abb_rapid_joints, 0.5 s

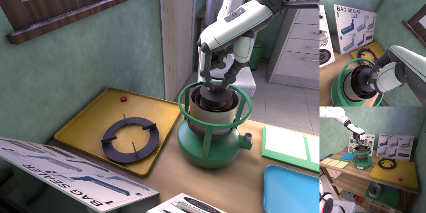R joints -7 9 86 -70 104 60, 598 -65 252, 0 0 -100, 13 -99 0, 1, tips 19 50 176, 23 81 178, 10 64 89, -15 61 79, -31 59 72. Torso joints 395. Base. Camera 1012 -121 527, -73 -19 -65, -19 98 -6
MoveAbsJ [-7.4,8.6,86.3,-70.0,104.3,60.1], vmax, fine, tool0;
g_MoveTo 0.8;
Set_thumb [19.3,50.5,176.3];
Set_index [22.6,81.1,177.9];
Set_middle [9.6,64.0,89.1];
Set_ring [-14.6,61.1,79.2];
Set_little [-31.1,59.2,71.9];
Set_torso [394.7];
Set_base [0.0,0.0,0.0];

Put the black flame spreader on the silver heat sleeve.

MoveAbsJ [-6.7,8.2,89.4,-67.0,99.3,64.1], vmax, fine, tool0;
g_MoveTo 0.0;
Set_thumb [19.3,61.5,173.3];
Set_index [25.3,69.2,174.0];
Set_middle [9.6,64.0,88.9];
Set_ring [-15.0,61.6,78.8];
Set_little [-30.1,58.6,72.8];
Set_base [-0.1,0.0,0.0];
